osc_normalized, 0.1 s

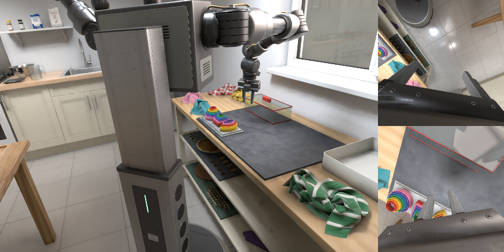R 567 -230 150, 18 6 -98, -12 -99 -9, 34. L 380 507 498, 0 0 -100, 0 100 0, 110. Base. Camera -730 -452 589, 83 38 -40, 39 -92 -8

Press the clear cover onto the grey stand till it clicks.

[0.065, -0.031, 0.005, 0.000, -0.032, 0.107, 0.38, 0.000, 0.000, 0.000, 0.000, 0.000, 0.000, -1.00, 0.000, 0.000, 0.000]
